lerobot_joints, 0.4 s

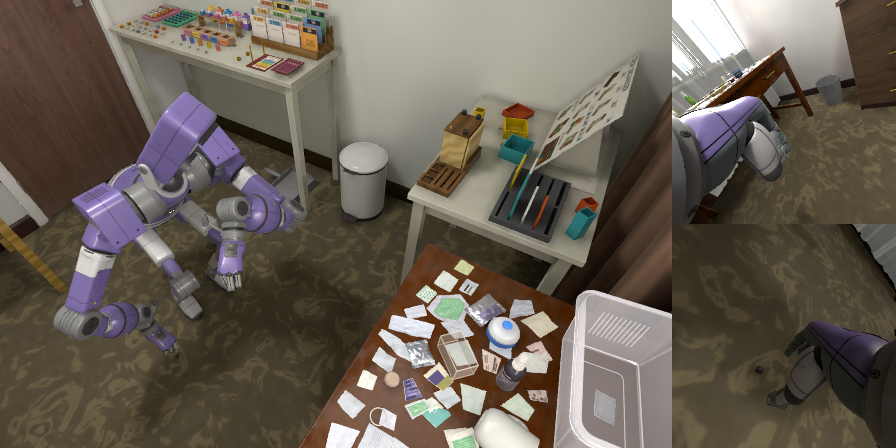R joints 65 52 -122 91 -37 -52 119, 172 -282 111, -24 -18 -95, 93 25 -28, 45, tips 15 7 124, 15 89 125, 6 43 75, -10 40 66. L joints 104 14 -44 125 45 -93 36, 538 -81 670, 12 -24 -96, -71 66 -25, 0, tips 21 -44 80, 17 -48 124, 6 -44 74, -10 -41 66. Torso joints 13. Base. Camera 1190 -321 1590, -47 49 -74, 75 66 -3
{"right_j1.pos": 65.1, "right_j2.pos": 51.5, "right_j3.pos": -121.9, "right_j4.pos": 91.2, "right_j5.pos": -37.1, "right_j6.pos": -51.8, "right_j7.pos": 118.7, "right_grip.pos": 46, "right_thumb_x.pos": 15.0, "right_thumb_y.pos": 6.9, "right_thumb_z.pos": 124.4, "right_index_x.pos": 14.7, "right_index_y.pos": 89.5, "right_index_z.pos": 125.3, "right_middle_x.pos": 6.1, "right_middle_y.pos": 43.4, "right_middle_z.pos": 74.5, "right_ring_x.pos": -10.0, "right_ring_y.pos": 40.3, "right_ring_z.pos": 65.6, "left_j1.pos": 104.4, "left_j2.pos": 14.3, "left_j3.pos": -44.0, "left_j4.pos": 125.0, "left_j5.pos": 45.2, "left_j6.pos": -93.1, "left_j7.pos": 35.7, "left_grip.pos": 0, "left_thumb_x.pos": 20.9, "left_thumb_y.pos": -44.1, "left_thumb_z.pos": 80.2, "left_index_x.pos": 17.2, "left_index_y.pos": -47.5, "left_index_z.pos": 124.4, "left_middle_x.pos": 6.3, "left_middle_y.pos": -43.5, "left_middle_z.pos": 74.1, "left_ring_x.pos": -10.4, "left_ring_y.pos": -40.5, "left_ring_z.pos": 66.4, "t1.pos": 13.3, "forward.pos": 0.0, "left.pos": 0.0, "turn_left.pos": 0.0}

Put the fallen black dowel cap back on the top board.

{"right_j1.pos": 61.4, "right_j2.pos": 44.3, "right_j3.pos": -122.1, "right_j4.pos": 82.7, "right_j5.pos": -38.1, "right_j6.pos": -59.2, "right_j7.pos": 119.2, "right_grip.pos": 22, "right_thumb_x.pos": 14.8, "right_thumb_y.pos": 23.9, "right_thumb_z.pos": 124.5, "right_index_x.pos": 14.7, "right_index_y.pos": 73.6, "right_index_z.pos": 125.8, "right_middle_x.pos": 6.1, "right_middle_y.pos": 43.4, "right_middle_z.pos": 74.4, "right_ring_x.pos": -9.9, "right_ring_y.pos": 40.2, "right_ring_z.pos": 65.7, "left_j1.pos": 104.5, "left_j2.pos": 14.2, "left_j3.pos": -43.9, "left_j4.pos": 125.1, "left_j5.pos": 45.3, "left_j6.pos": -93.2, "left_j7.pos": 35.7, "left_grip.pos": 0, "left_thumb_x.pos": 20.9, "left_thumb_y.pos": -44.2, "left_thumb_z.pos": 80.2, "left_index_x.pos": 17.4, "left_index_y.pos": -47.2, "left_index_z.pos": 124.6, "left_middle_x.pos": 6.3, "left_middle_y.pos": -44.0, "left_middle_z.pos": 74.3, "left_ring_x.pos": -10.4, "left_ring_y.pos": -40.5, "left_ring_z.pos": 66.3, "t1.pos": 11.6, "forward.pos": 0.0, "left.pos": 0.0, "turn_left.pos": 0.0}
